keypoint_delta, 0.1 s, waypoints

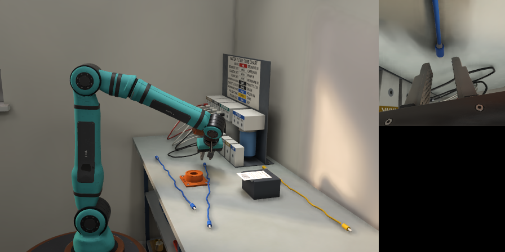R 78 566 1735, -12 79 59, -98 0 -21, 29. Camera 623, 0 24 97, 100 0 0

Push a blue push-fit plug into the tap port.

R502544505492480524492480522
